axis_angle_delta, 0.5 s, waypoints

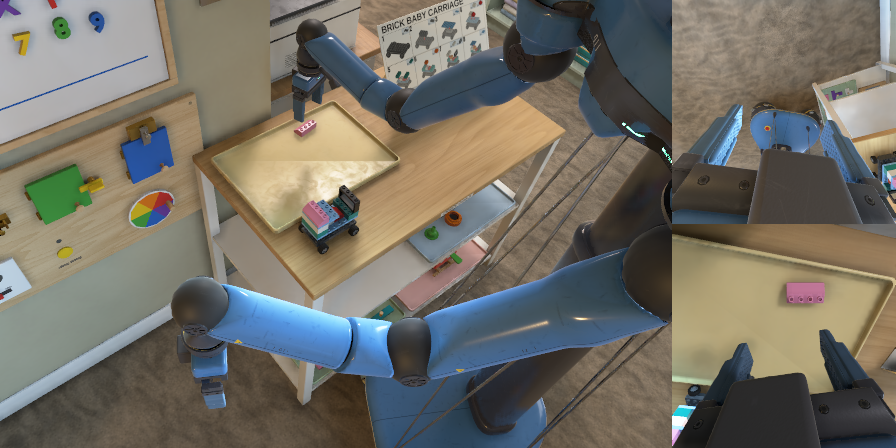R 378 -662 136, 0 1 -100, -64 -77 -1, 80. L 635 110 261, 0 0 -100, 0 -100 0, 94. Base. Camera 568 489 1155, -16 -59 -79, -98 15 8

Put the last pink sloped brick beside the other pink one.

right position: -0.3 -5.2 -0.3; rotation: -0.06 -0.02 -1.00 10.3
left position: 0.0 0.0 0.0
base: 0.0 0.0 0.0
